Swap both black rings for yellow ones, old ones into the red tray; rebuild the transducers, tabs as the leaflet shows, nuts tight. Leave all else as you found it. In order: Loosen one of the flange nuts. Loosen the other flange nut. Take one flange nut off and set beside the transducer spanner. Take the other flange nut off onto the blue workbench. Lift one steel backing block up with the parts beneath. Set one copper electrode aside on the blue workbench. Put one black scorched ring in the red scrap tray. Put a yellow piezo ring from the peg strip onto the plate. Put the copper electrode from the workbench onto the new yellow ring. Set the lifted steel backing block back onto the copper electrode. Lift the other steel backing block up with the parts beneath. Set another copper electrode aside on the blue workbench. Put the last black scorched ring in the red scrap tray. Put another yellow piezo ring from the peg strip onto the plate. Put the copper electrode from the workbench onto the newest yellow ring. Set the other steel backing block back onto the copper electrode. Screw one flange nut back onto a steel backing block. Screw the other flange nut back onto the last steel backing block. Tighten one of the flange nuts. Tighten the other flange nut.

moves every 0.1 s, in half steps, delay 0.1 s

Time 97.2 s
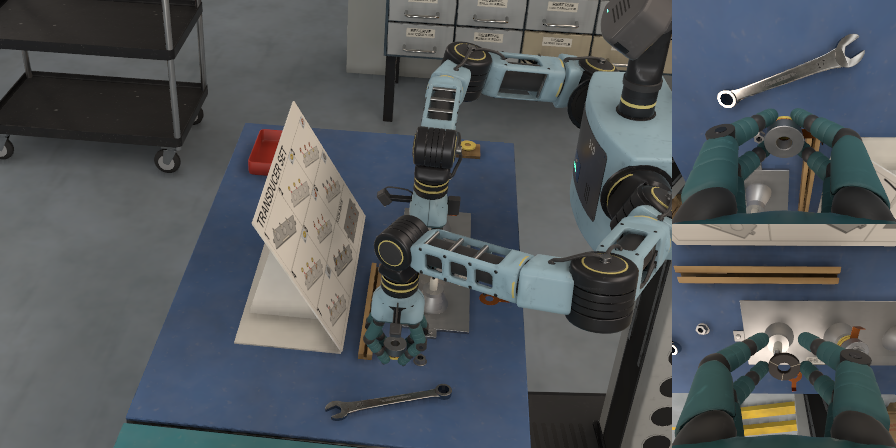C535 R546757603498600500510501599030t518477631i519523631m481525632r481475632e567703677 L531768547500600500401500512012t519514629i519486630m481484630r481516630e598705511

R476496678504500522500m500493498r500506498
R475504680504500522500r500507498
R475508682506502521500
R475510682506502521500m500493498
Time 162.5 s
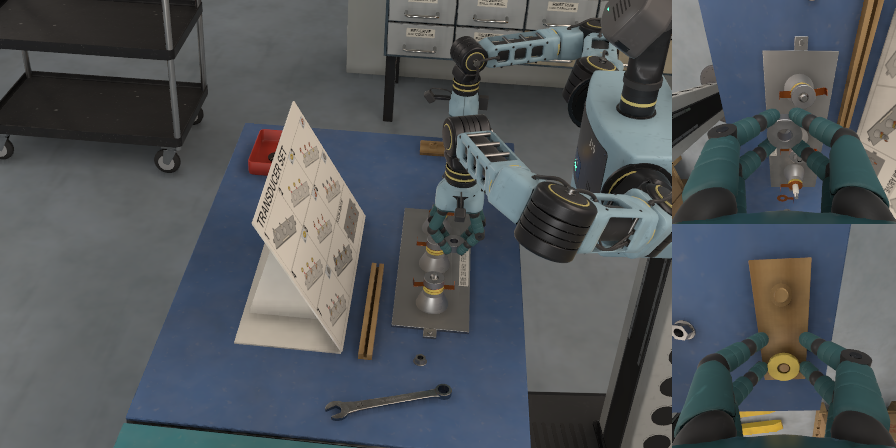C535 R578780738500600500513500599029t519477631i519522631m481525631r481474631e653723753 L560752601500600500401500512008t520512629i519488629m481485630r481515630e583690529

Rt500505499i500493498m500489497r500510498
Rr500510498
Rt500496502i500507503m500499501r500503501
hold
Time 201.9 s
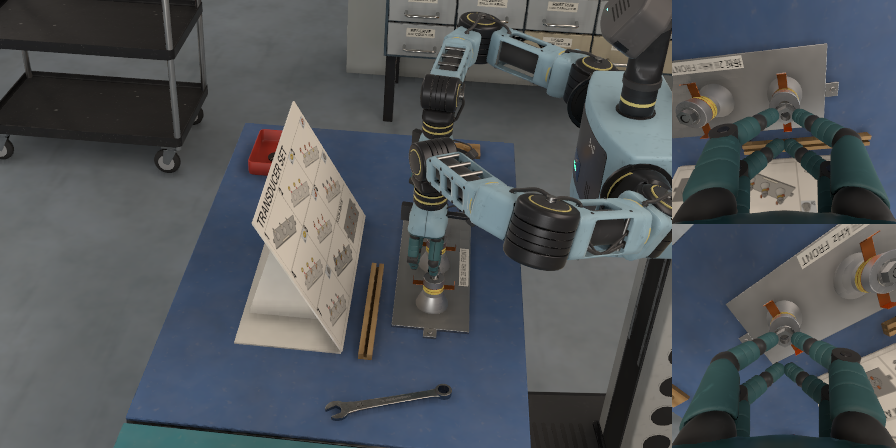C535 R555764660500600500440500420012t519487631i519515631m481507628r481493628e582712731 L547763599500600500480500402012t518516631i519487631m481494629r481507629e580695531

R502500500 Lt500493498i500509497
hold
hold
hold
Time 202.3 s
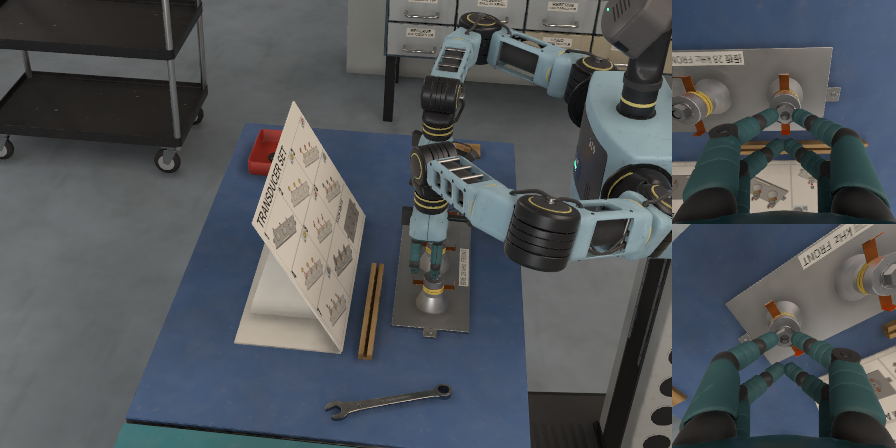C535 R555764660500600500441500420012t519487631i519515631m481507628r481493628e582712731 L547764598500600500486500401012t518515631i519487631m481494629r481507629e580695530

R507500505500546500500i500486495m500497499r500503499 L503500506500548500500i500511496m500504498r500496498e497498505
R513502508500592500500 L506500513500598500500
R518502511500632500500 L511502516500640500500i500512496r500495498
R522502511500648500500 L515502518500658500500
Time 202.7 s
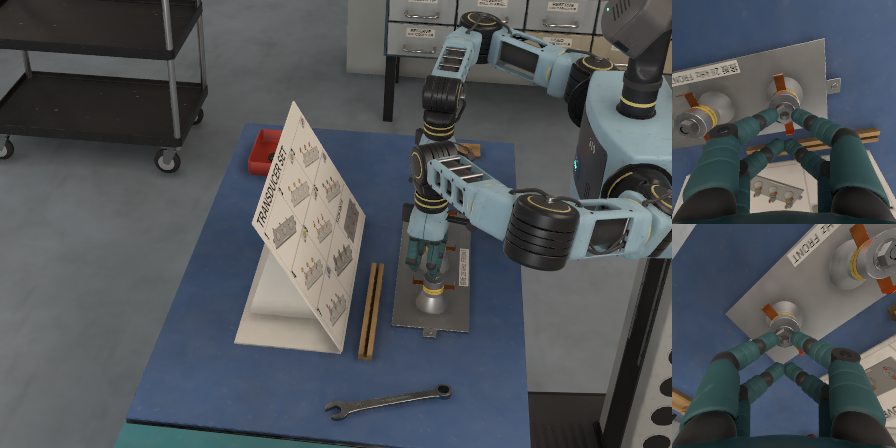C535 R556764661500600500422500437012t519487631i519515631m481507628r481494628e582712732 L548764599500600500460500408012t518515630i519486631m481494628r481507628e579695531

R525500506500654500500e510494509 L521502515500664500500
R527500502502656500500e507488507 L524500512500668502500
R526500496502658500500 L525502506500668502500e499510496
R525500492502660500500 L527500502500668502500e503510491
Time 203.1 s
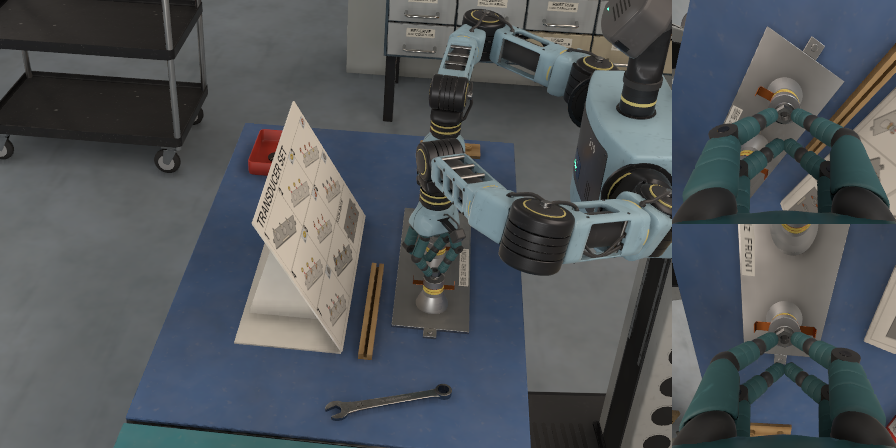C535 R559764662500600500401500511012t519487631i519515631m481507628r481494628e584711734 L550764602500600500405500469012t518515630i519486631m481494628r481506628e578698531

R522500486500660500500 L528502495500668500500e504510489
R519502483500658500500 L525502490500668500500e508514485
R515502479500658500500 L522502484500670500500e511516480
R511500478500658500500 L519502481500670500500e513516478
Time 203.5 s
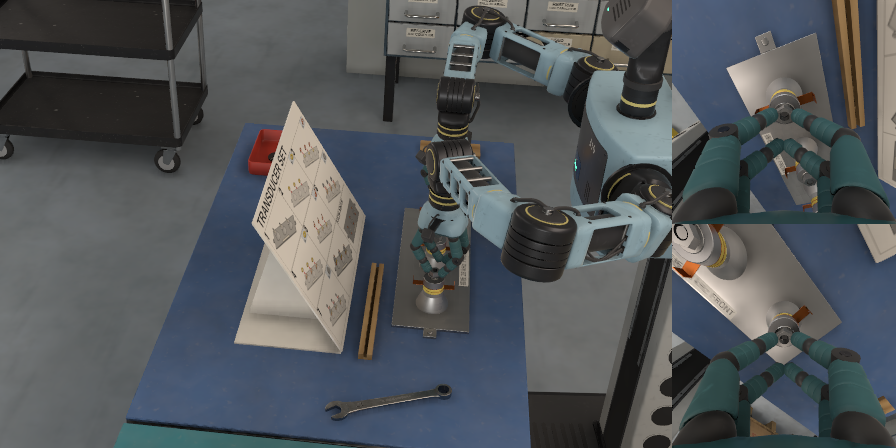C535 R563764660500600500441500581012t519486631i519515631m481507628r481494628e583709733 L554764601500600500416500554012t518515630i519486631m481494628r481506628e579699530

R506500477500658500500 L515502477500668500500
R500500476500658500500 L510500476500668500500
R496502476500658500500 L504500475500668500500
R493502479500660500500 L498502474500668500500e513518480
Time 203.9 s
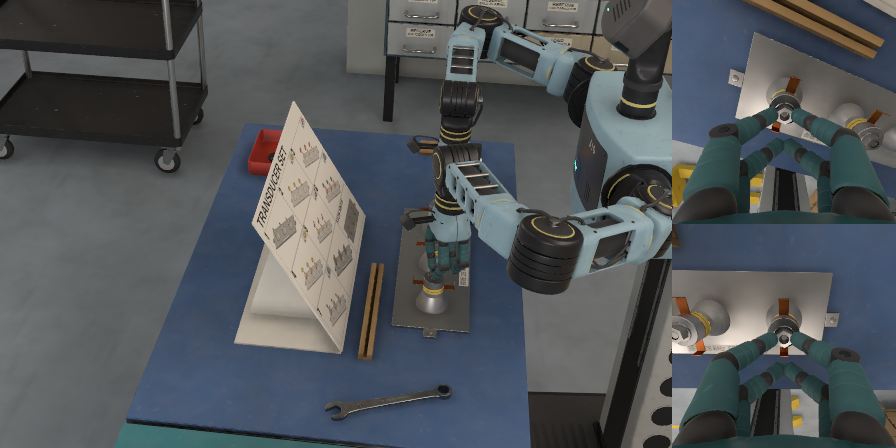C535 R563764656500600500519500598012t519486631i519514631m481507628r481494628e581708731 L556764598500600500488500599012t518515631i519486631m481494628r481506628e581702526

R487500482500660500500 L492502475500668500500e512512484
R483500484500660500500 L488502478500668500500e510510486
R480500489500658500500 L483500483500668500500e506512489
R479502493500658500500 L480500487500668500500e500512498
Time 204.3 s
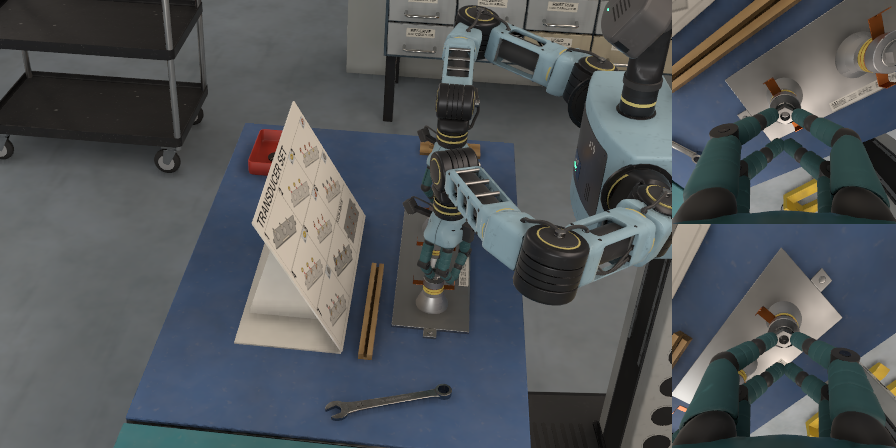C535 R561764653500600500586500551012t519486631i519514631m481507628r481494628e579707728 L555764594500600500568500573012t518515631i519487631m481494628r481506628e583704523

R477502498500658500500 L478500491500668502500e498510500
R478502504500658500500 L477502496500668502500e493508507
R479500508500658500500 L476502502498668502500
R482500513500658500500 L479500506498662502500
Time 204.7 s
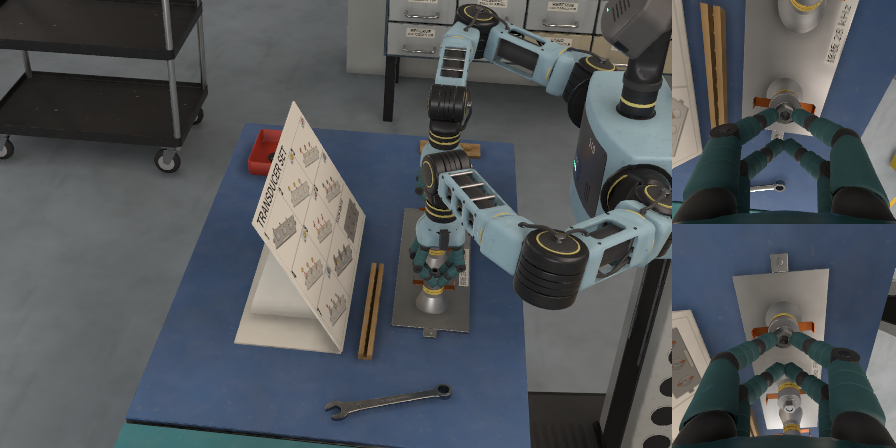C535 R557764653501600500596499472012t519486631i519514631m481507628r481494628e578706726 L551764593500600501600500494012t518515631i519487631m481494628r481506628e583705523

R484500517500658500500 L485500507498620500500
R487500518500652500500e510488511 L492500503498572500500
R492500515502614500500e508490509 L498500502500532500500
hold
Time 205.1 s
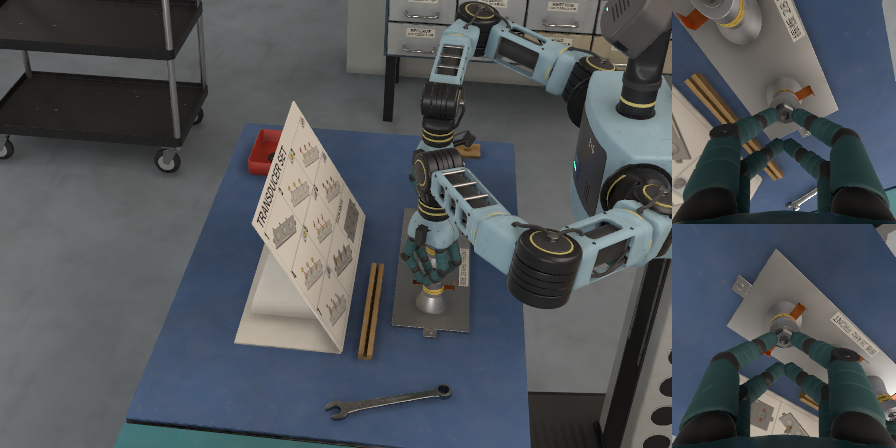C535 R555764655501600500546499411012t518486631i519514631m481507628r481494628e579705727 L549764594500600500578500438012t519515631i519487631m481494628r481506628e581707524

hold
R502500502500510502500 L502502498
hold
hold
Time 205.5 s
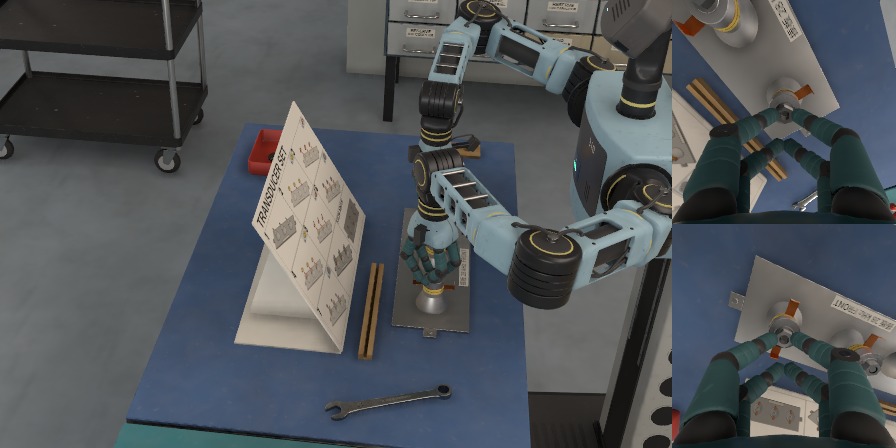C535 R554764656501600500527500404012t518486631i519514631m481507628r481494628e580704727 L549764594500600501576501435012t519515631i519487631m481494628r481506628e581707524

hold
Rt500506498i500490496m500498499 L502500498t500495498i500509496r500497498
R502500500500498500500t500502500i500497499m500499500r500501500 Lt500498500i500503499m500501500r500499500
Rt500499500i500501500m500501500r500499500 L502500498498498500500t500501500i500499500m500499500r500501500
R502500498500490500500t500497500i500503500m500503500r500497500 L504500497498490500500t500504500i500497500m500497500r500503500
R505500493500452500500t500495500i500505500m500505500r500495500 L510500496500450500500t500505500i500495500m500495500r500505500
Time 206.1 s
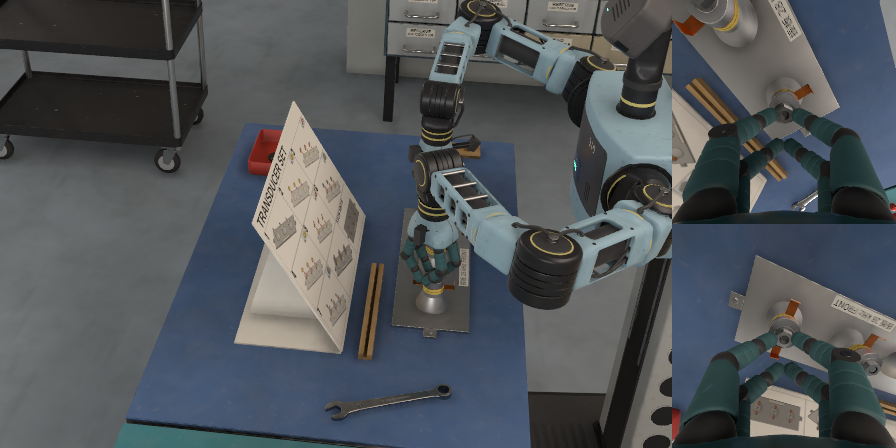C535 R554764656500600500527500404014t518485632i519515632m481507628r481493629e580704728 L549764594500600501576500435014t519516631i519485632m481493629r481507629e581707524

R510500486500406500500t500494499i500505499m500508501r500491501 L515498493500404500500
R516498483500366500500t500497500i500503500m500509502r500491502 L521498494500366500500t500501500i500496500m500494501r500506501e511490490
R519498483500346500500i500501500m500507502r500492502 L526498496500346500500m500493501r500507501
R524498486500338500500m500505502 L529498501500338500500m500493501r500507501
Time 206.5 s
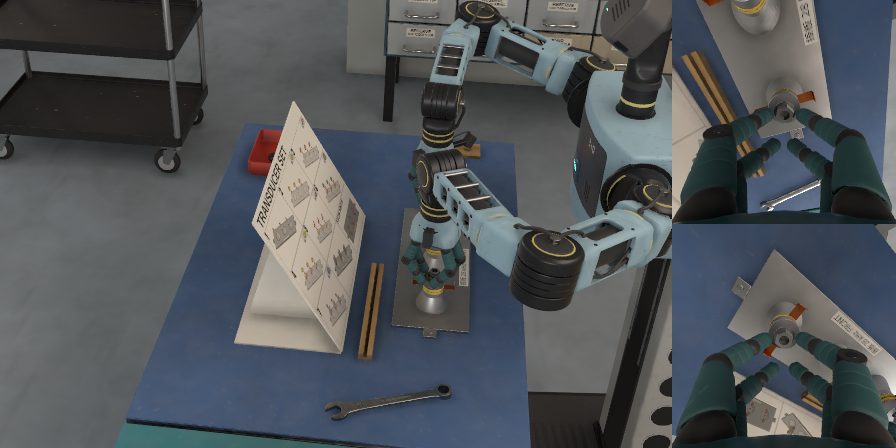C535 R555764654500600500560500420024t518480631i519520631m481514629r481486629e579705727 L550764593500600500595500468023t519520631i519481632m481488629r481512629e582707523

R525500492500334500500r500497501e498504498 L527498506500334500500i500500499m500495501r500505501
R526500496498334500500 L524500510500334500500m500496501r500503501
R527500502498334500500 L523500515500334500500r500502501e495486509
R526498508500334500500m500501500 L519500519502334500500e492488513
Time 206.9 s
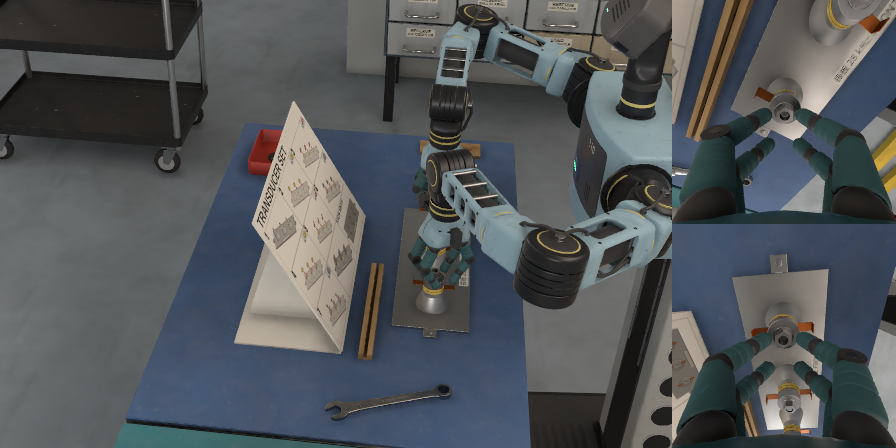C535 R559764653500600500600500492024t518480631i519520631m481519631r481481631e578706726 L554764593500600500587500550023t519520631i519480631m481482630r481518630e583705523

R524498512500334500500 L514498524502332500500e489484518
R521498517500332500500 L508498527502332500500e487486518
R518500521500332500500 L504498526500332500500e485484521
R512500524500332500500 L498500525500334500500e484484525
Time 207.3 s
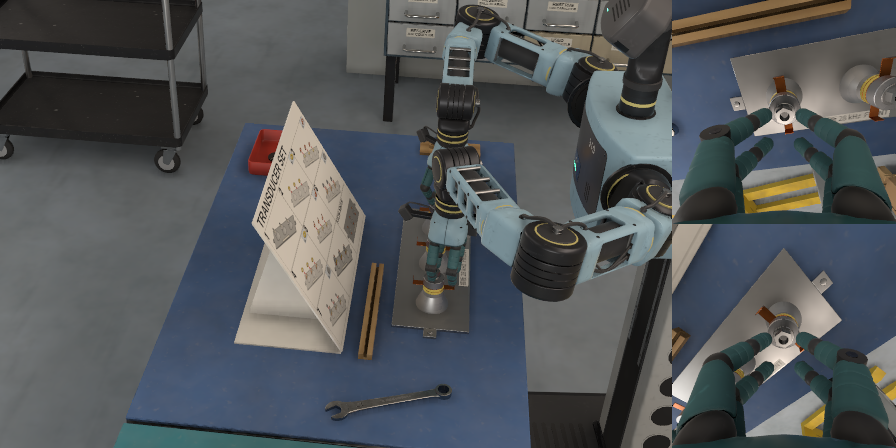C535 R562764654500600500570500571024t518480631i519520631m481520631r481481631e580707728 L556764596500600500518500598023t519520631i519480631m481480631r481519631e582703525

R508500527500334500500 L492500524500334500500e484484525
R502500526500334500500 L487500520500334500500e485486523
R496500525500334500500 L483498517502332500500e487486522
R491500522500332500500 L480498513502332500500e489486522
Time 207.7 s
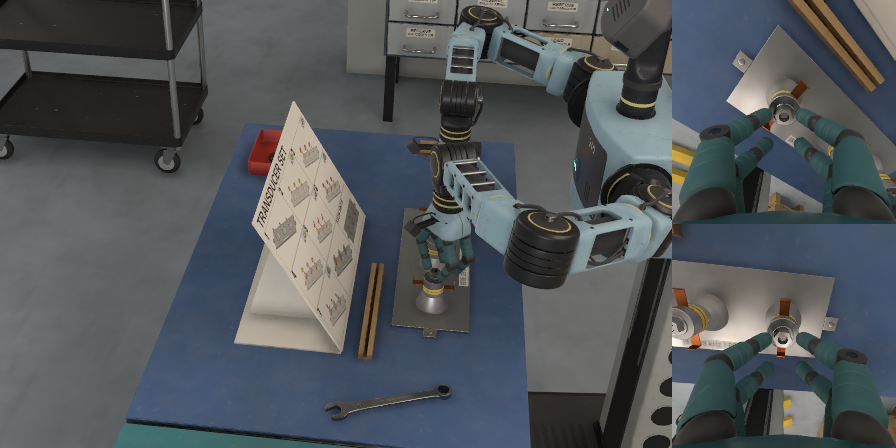C535 R563764658500600500491500600024t518480631i519520631m481520631r481481631e582709732 L555765600500600500436500577023t519520631i519480631m481480631r481519631e580700528

R485498521500332500500 L477498508502332500500
R482498515500332500500 L476500502500334500500
R480498511500334500500 L477500498500334500500
R477500506500334500500 L478500491500334500500e501486506
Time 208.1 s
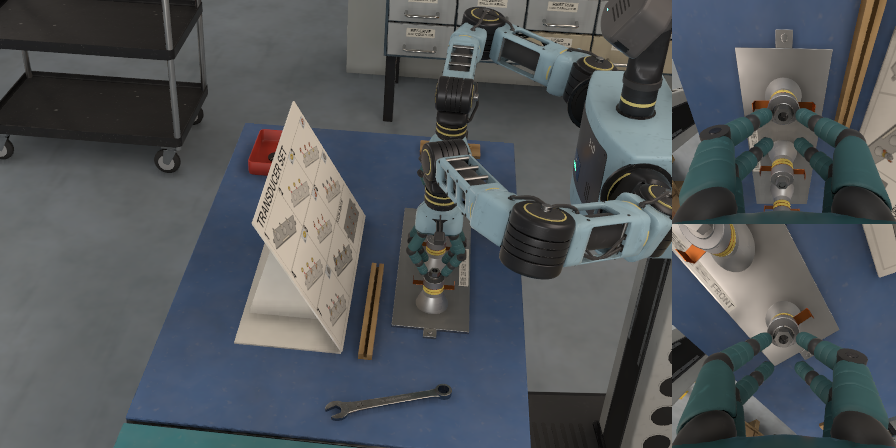C535 R561764661500600500417500556024t518480631i519520631m481520631r481481631e584710734 L551764602500600501400500500023t519520631i519480631m481480631r481519631e578698531

R476500502500334500500 L482498487500332500500e504484501
R477500496500332500500 L483498481500332500500e508484497
R478500491500340500500 L488498478500340500500e509486494
R486500490500380500500 L493498483500382500500
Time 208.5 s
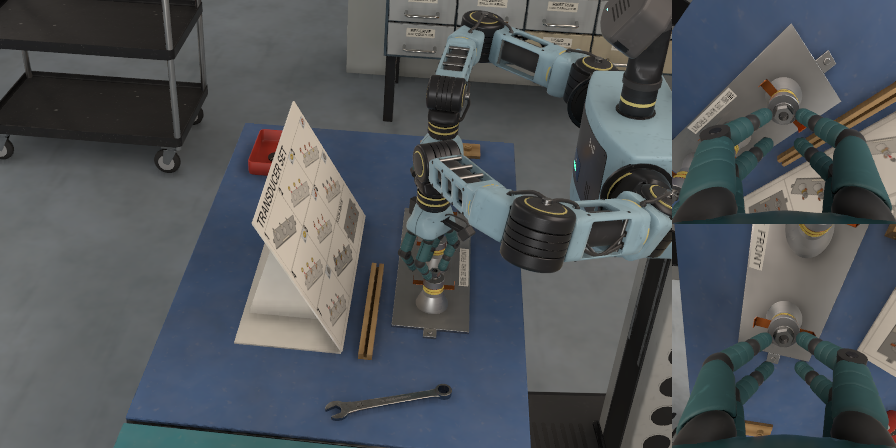C535 R558764662500600500404500474024t518480631i519520631m481520631r481481631e583712733 L548764600500600500436500424023t519520631i519480631m481480631r481519631e579696531

L498500490500430500500
L499498496
hold
hold
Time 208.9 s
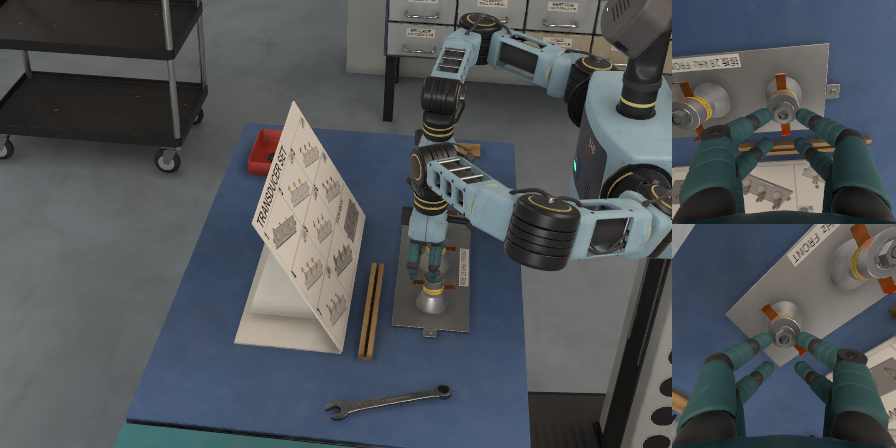C535 R556764660501600500429501429024t518480631i519520631m481520631r481481631e582712732 L547764598500600500482500402023t519520631i519480631m481480631r481519631e580695530

hold
R502498500t500506500i500494500m500495500r500505500 L502500500t500496500i500504500m500504500r500496500
hold
Rt500506500i500494500m500495500r500505500 Lt500496500i500504500r500496500
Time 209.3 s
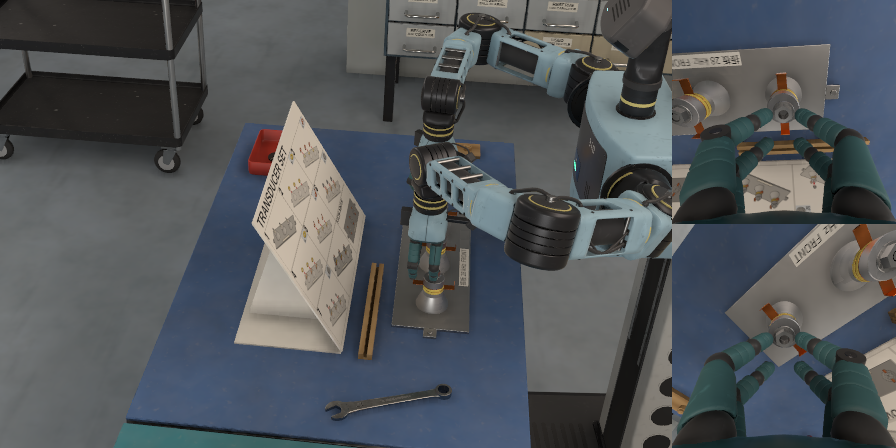C535 R556764660501600500430501429019t518483631i519518631m481518631r481482631e582712732 L547764598500600500482500402020t519518631i519481631m481482631r481518631e580695530

R502498500500502500500t500505500i500494500m500495500r500505500 L502500500500502500500t500496500i500504500m500504500r500496500
Rt500502499i500497499m500499500r500501500 Lt500496500i500504500m500504500r500496500
R502498502500510500500t500505498i500492497m500495498r500505498 L502500502500510500500t500501500i500499500r500496500
R507500505500548500500t500508496i500487494m500491496r500509496 L505500507500548500500t500499500i500502500m500501500r500499500
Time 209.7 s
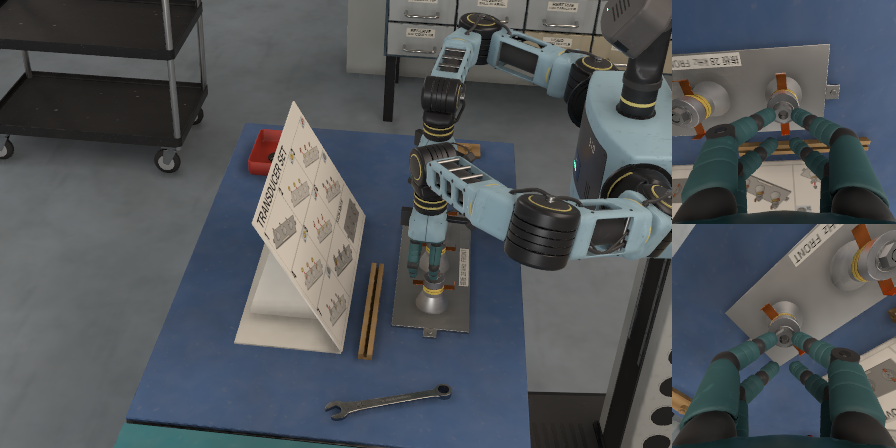C535 R556764660501600500429501429014t518486632i519516632m481514631r481487631e582712732 L547764598500600500481500402014t519514631i519484631m481486631r481513631e580695530

R513500508500594500500m500491496r500509496e507494507 L509500515500594500500t500496498i500507497m500504498r500496498
R522500509500632500500t500509497i500487495m500493497r500507497e512492514 L513500518500632500500t500492497i500512495m500509496r500491496
R525500506500654502500e510490509 L517498519500654500500t500492497i500513495
R527500502500662500500e507492505 L523498515500662500500
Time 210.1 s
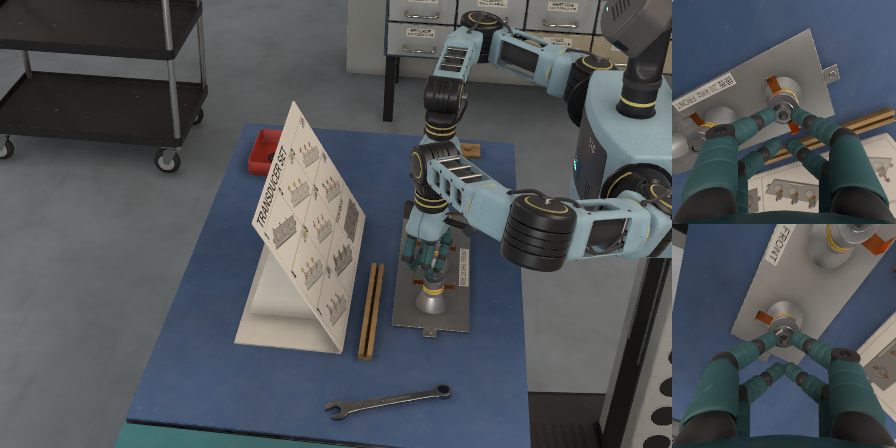C535 R557764661501600500405500468012t518486631i519514631m481507628r481494628e583712733 L548765600500600500440500420013t519514631i519485631m481492628r481507629e579696531

R528500497500666500500 L526498510500666502500
R527500492500666500500 L527500506500666502500
R524500486502668500500 L528498499500666500500
R519500481502668500500 L527498494500666500500e506512487
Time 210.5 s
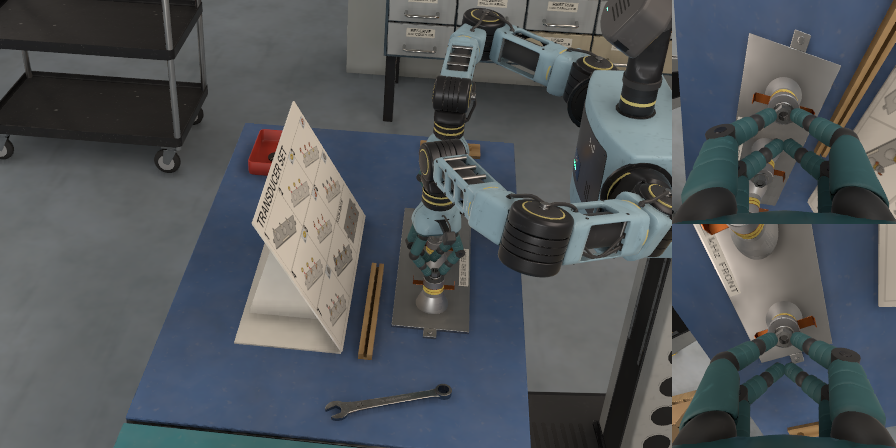C535 R561765661500600500414500551012t518486631i519514631m481507628r481494628e584711734 L551765602499600500400499494013t519514631i519485631m481493628r481506628e578698531

R515500479500668500500e487488484 L526498488500666500500e510510484
R510500476500666500500 L521500482500668500500e513508480
R506500475500666500500 L519500479500668500500
R500500474500668500500 L514500475498668500500
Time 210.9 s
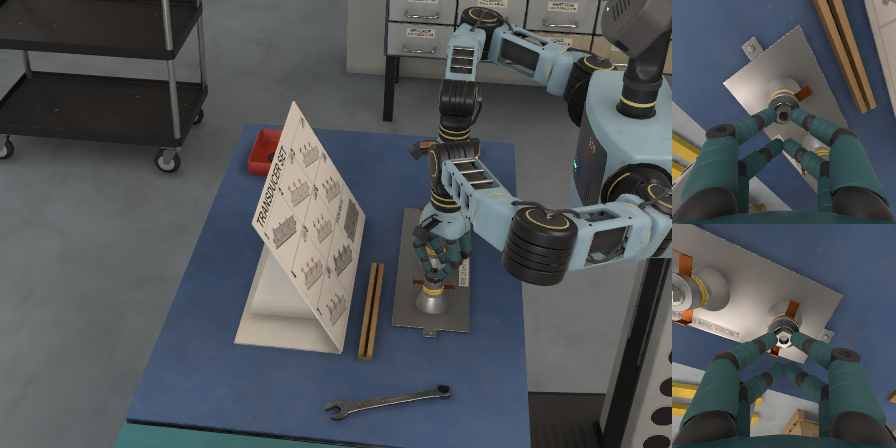C535 R563765658500600500483500599012t518486631i519514631m481507628r481494628e582709732 L555765601500600501431499572012t519514631i519485631m481493628r481506628e579700529

R494500475502668500500 L508498474498666500500
R488500478500668500500e484490476 L501498471500666502500
R485500480500668500500e486486478 L495498472500666500500
R481500485500668500500 L492498473500666502500
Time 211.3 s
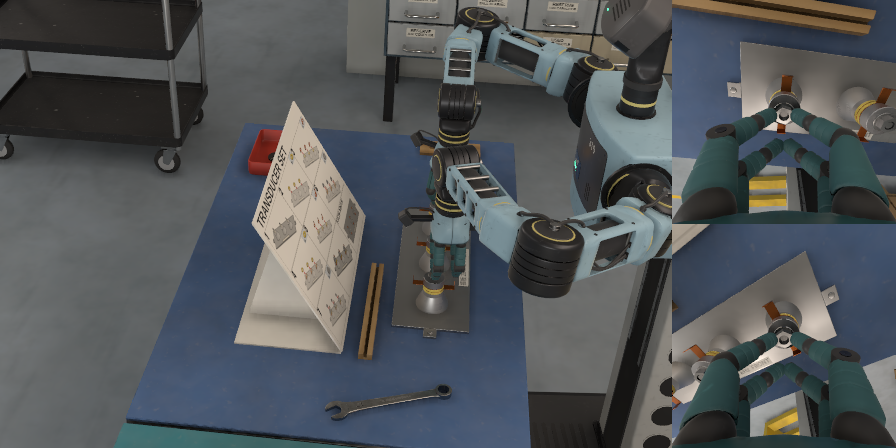C535 R562765654500600500565500576012t518486631i519514631m481507628r481494628e580708729 L556765597500600500511500599012t519514631i519485631m481493628r481506628e581703525

R478500491500668500500 L486500476500666502500
R477500496500666500500 L481500481500666502500e508508489
R476500502500666500500 L477498485498666502500i500510497
R477500508502666500500 L476498492498666502500
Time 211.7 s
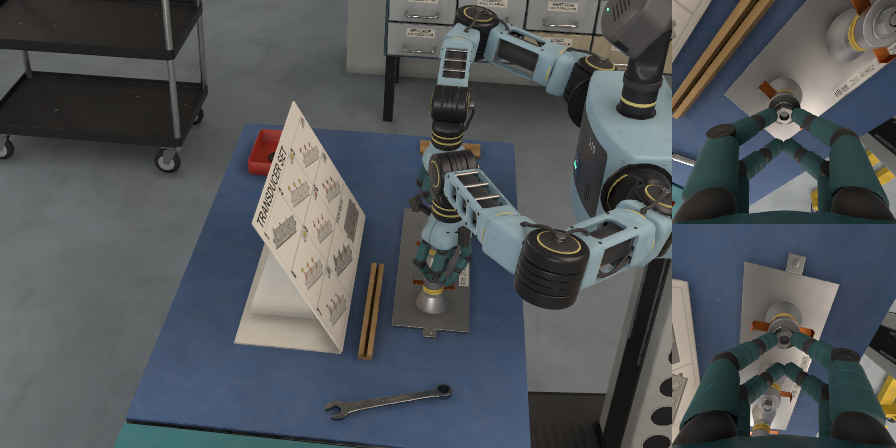C535 R559765652500600500600500499012t518486631i519514631m481507628r481494628e578707726 L554765593500600501583500555012t519514631i519486630m481493628r481506628e583705523

R480500513502668500500e505486503 L475498496498666502500
R483500517502668500500 L474498502500668500500
R487500518500660502500 L477500506500660500500e486506514
R492500515500618502500 L483500507500618500500
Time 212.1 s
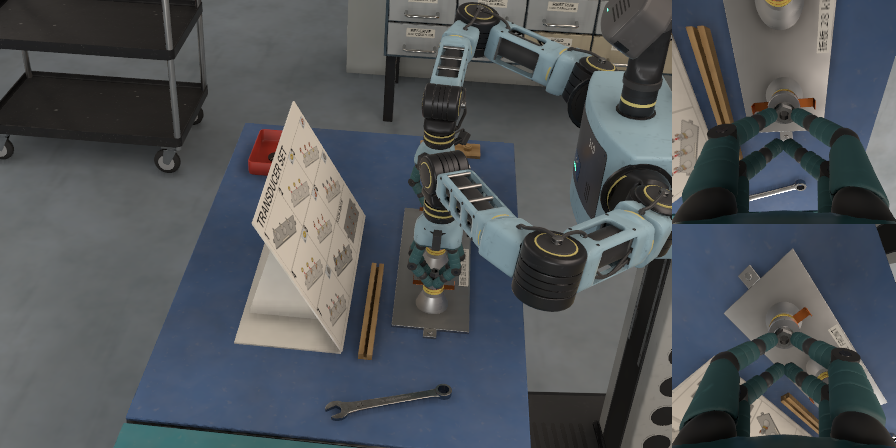C535 R555765654501600500564500423012t518486631i519514631m481507628r481494628e579705726 L550765593500600501596500472013t519514631i519486631m481493628r481506628e583706523

R496498511500572500500 L491498506500572502500
R499498504500532500500 L496498503
hold
hold
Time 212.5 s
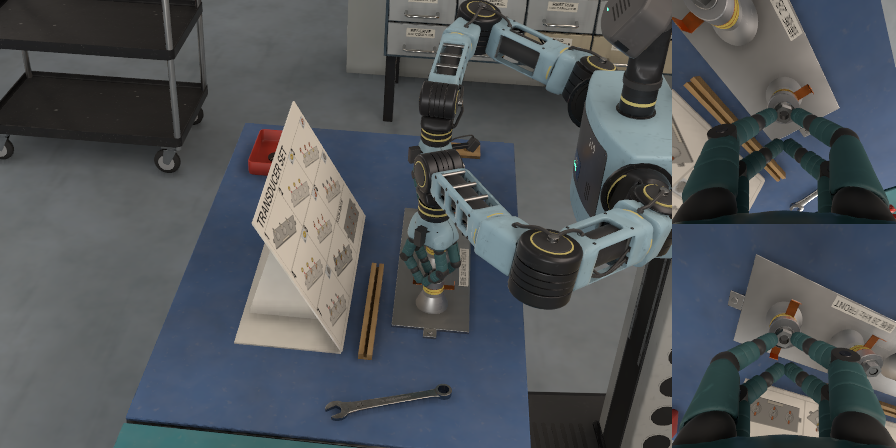C535 R554765656501600500527500404012t518486631i519515631m481507628r481494628e580704727 L549765594500600501577501436013t519514631i519485631m481493628r481506628e581707524

R502500500
hold
Rt500507497i499490496m500497499r500502499 Lt500494498i500508497m500502499r500498499
Rt500502499i500497499m500499500r500501500 L500498500500498500500t500498499i500503499m500501500r500499500
R502498500t500499500i500501500m500501500r500499500 Lt500501500i500499500m500499500r500501500
R502498500500498500500t500497500i500503500m500503500r500497500 L502498500t500503500i500497500m500497500r500503500
R502498500500490500500t500495500i500505500m500505500r500495500 L504498499500490500500t500504500i500495500m500495500r500505500
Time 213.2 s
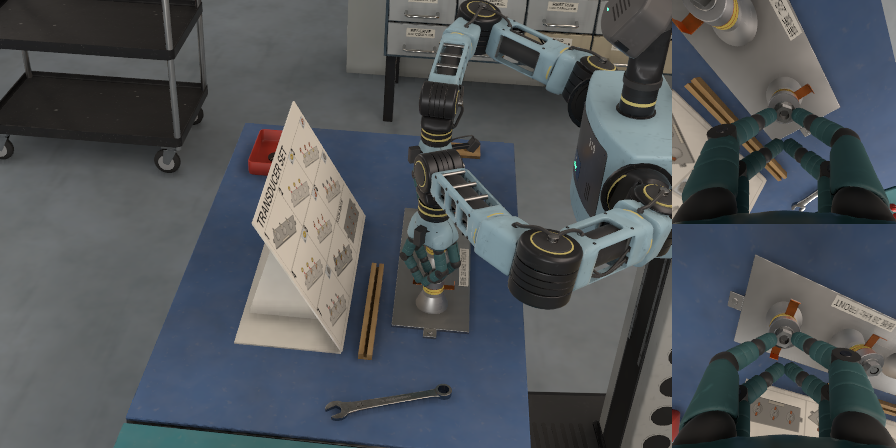C535 R554765656500600500527500404014t518485631i519515631m481507628r481493628e580704727 L548765594500600501576501436014t519516631i519485631m481492628r481507628e581707524

R505500493500450500500t500494500i500506500m500508502r500491502 L510500496500452500500
R510500486500406500500t500496500i500503500m500509502r500491502 L515500493500406500500m500495501r500506501
R516500483500366500500t500499500m500507502r500492502 L521500493500366500500m500494502r500507502
R519498483498346500500m500505501 L526498496500346500500m500494502r500507502e509490492
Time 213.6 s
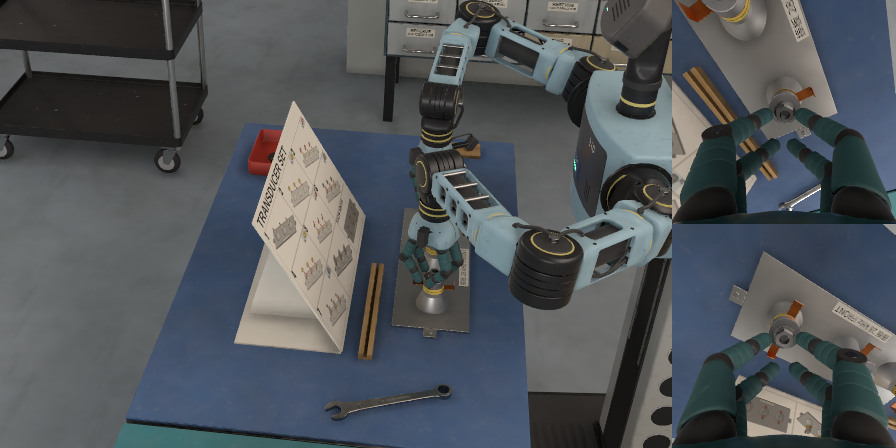C535 R555765655501600500544500410025t518479631i519521632m481514630r481486629e579704727 L549765593500600501587501451023t519519631i519481631m481488628r481512629e582707524

R524498486498338500500m500503501r500497501 L529498501500338500500m500495502e507488495
R525498492498336500500 L527498506500334498500m500496501r500504501e502486502
R528500497500334500500 L526500512502334498500e500490502
R527500502500334500500 L523500517502332500500e497486507
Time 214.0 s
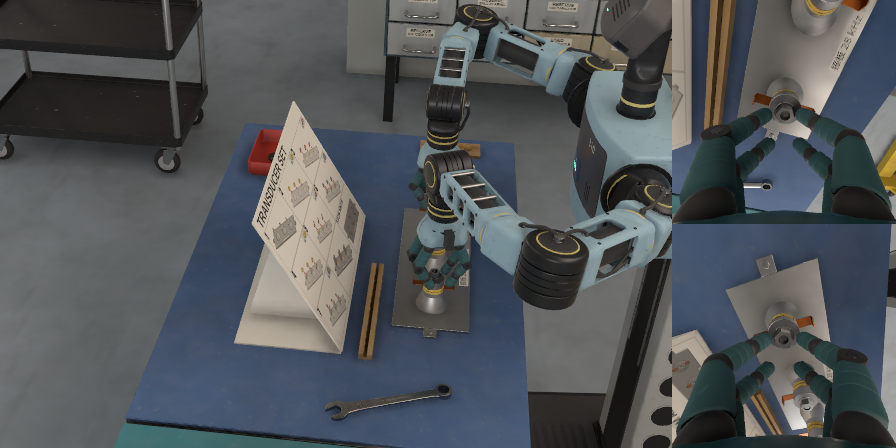C535 R557765653500600500596500471025t518480631i519521632m481519631r481481631e578706726 L553765593499600500596500530023t519520631i519480631m481482630r481518630e583705523

R526500508500334500500r500499500 L520500521500334500500
R524498512500334500500 L514498522500332500500
R521498519500332500500e513504520 L508498525500334498500
R518500521500332500500 L502498526502332500500
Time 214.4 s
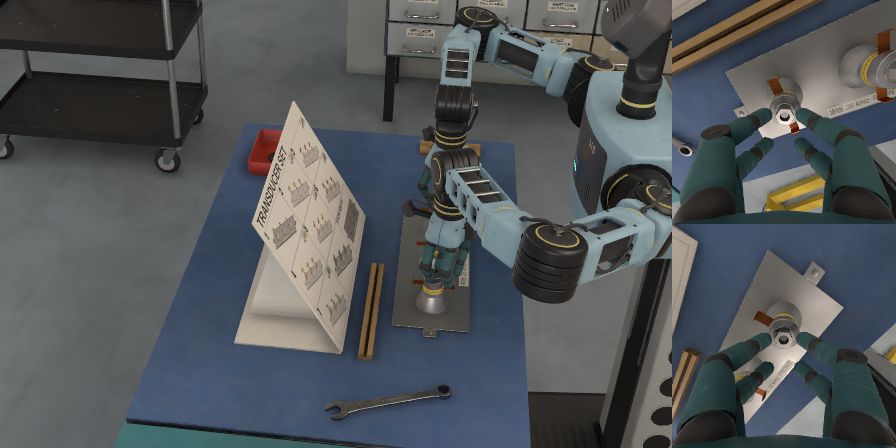C535 R561765653500600500584500554025t518480631i519521632m481519631r481480631e579708727 L556765596500600500539500592023t519520631i519480631m481480631r481520631e582703524

R512500522498332500500 L498500525500332500500
R508500525500334500500 L492500524500332500500e484486525
R502500526500334500500 L487500520500334500500e486482525
R496498525500334500500 L483498519500334500500e487480522
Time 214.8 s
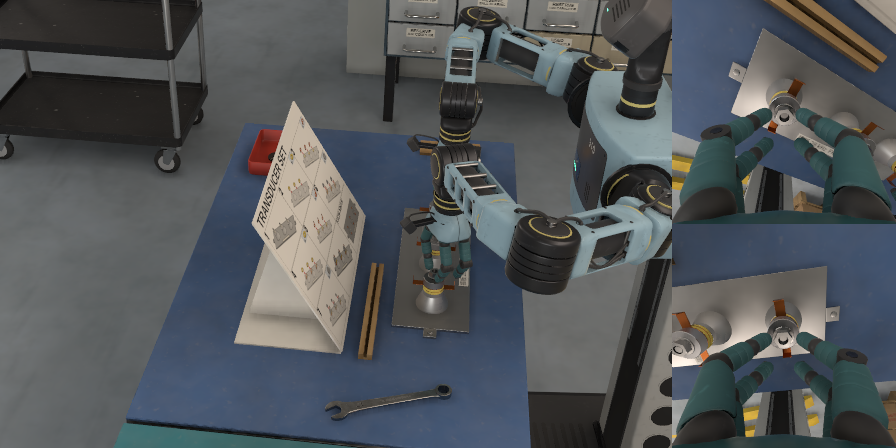C535 R563765656500600500512500599025t518480631i519521632m481519631r481480631e581709731 L555765599500600500454500589023t519520631i519480631m481480631r481520631e580702527

R490498524500332500500 L480498513500334500500e491482518
R485498521500332500500 L479498507500332500500e492486515
R482500515500332500500 L476498502500332500500e496484513
R480500511500334500500 L477500496500332500500
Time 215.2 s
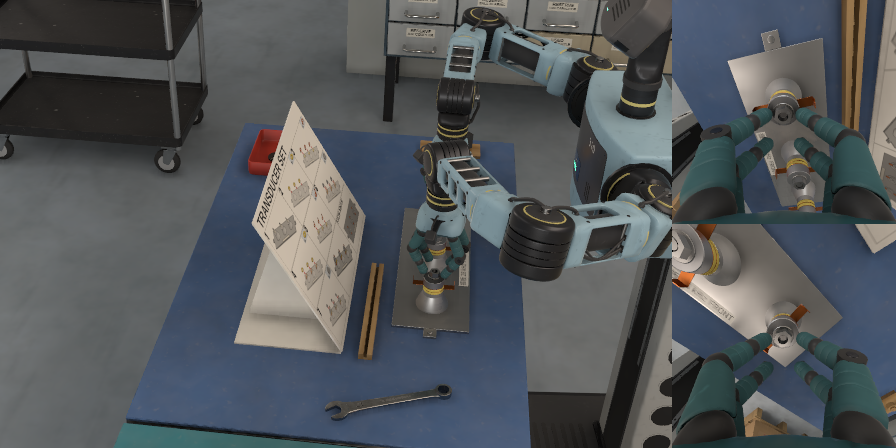C535 R562765660500600500432500573025t518480631i519521632m481519631r481480631e583710733 L552765602500600500402500522023t519520631i519480631m481480631r481520631e578699530

R477500506500334500500 L478500491500334500500
R476500502500334500500 L480498487500334500500
R477500496500332500500e490504489 L483498483500334500500
R480498491500340500500e488502486 L489498480500342500500
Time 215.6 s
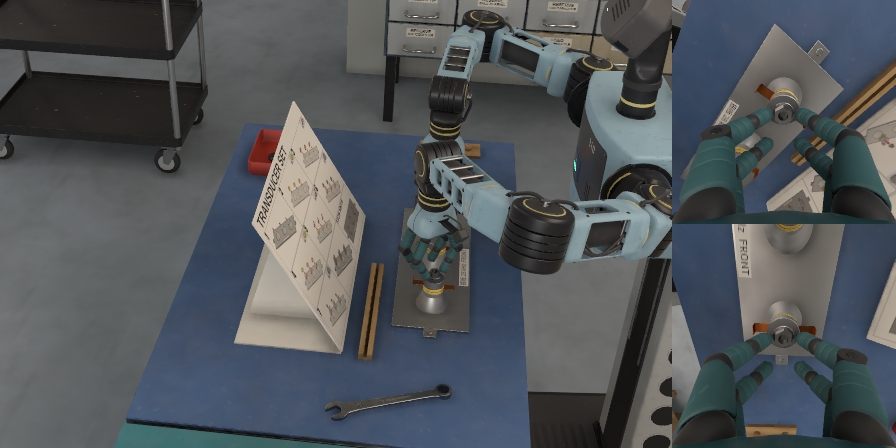C535 R558765662500600500400500495025t518480631i519521632m481519631r481480631e584712734 L549765601500600500420500439023t519520631i519480631m481480631r481520631e578697531

R486498490500380500500e490496489 L493498483500382500500
R493498493e492498491 L498500488500428500500
Re495500493
hold
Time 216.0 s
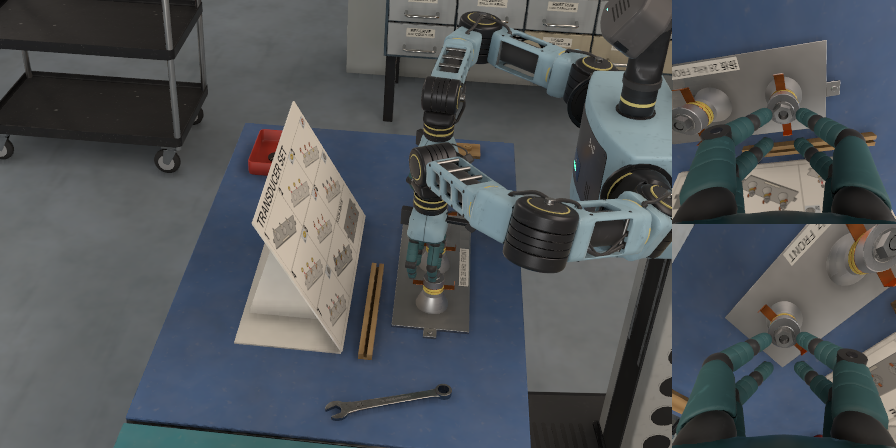C535 R556765660501600500427500432025t518480631i519521632m481519631r481480631e582712732 L547765598500600500477500403023t519520631i519480631m481480631r481520631e580696530

hold
hold
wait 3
Rt500506500i500494500m500495500r500504500 Lt500495500i500505500m500504500r500496500
L502498500500502502500
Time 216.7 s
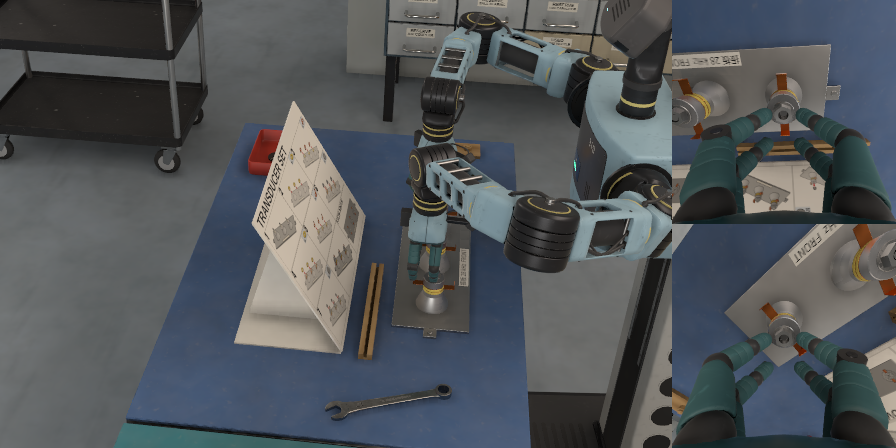C535 R555765660501600500430501429025t518480631i519521632m481519631r481480631e582712732 L547765598500600500483500402023t519520631i519480631m481480631r481520631e580696530

Rt500506500i500494500m500495500r500504500 Lt500495500i500505500r500496500
R502498500500502500500t500505499i500494499m500495500r500504500 Lt500495500i500505500m500504500r500496500
Rt500501499i500499499r500504500 L502500500500502500500t499500500i500501500m500504501r500496501
R502498502500510500500r500504500 L502500502500510500500r500496500
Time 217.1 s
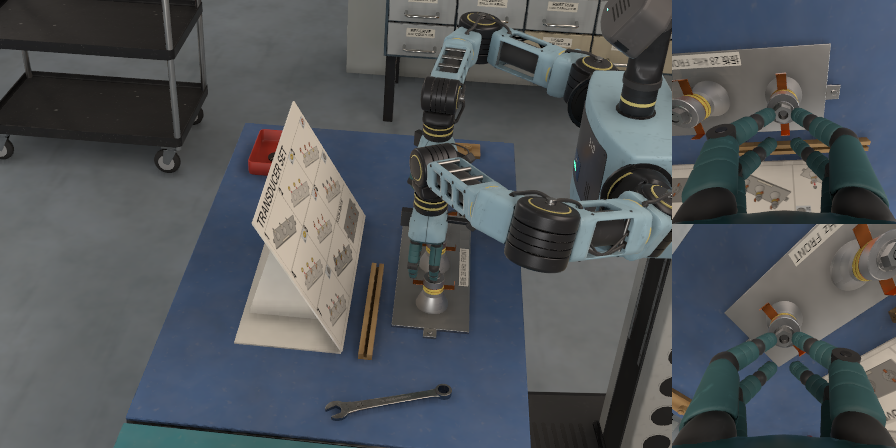C535 R555765660501600500429500429014t518485632i519516632m481513631r481485631e582712732 L547765598499600500482500402014t519514632i519484632m481485631r481515631e580696530

R509500505500548500500t500504499i500494498m500497499r500502499 L505500507500548500500t500497499i500505498m500501499r500499499
R515500508500594500500t500507498i500489497m500493497r500506498 L509500515500594500500t500493497i500510496m500505497r500495497
R522500509500632500500t500509497i500486495m500490495r500509496 L513500518500632500500t500490497i500514495m500509496r500491496e489508510
R525500506500652500500m500492496 L517500517500654500500i500514495e491506510
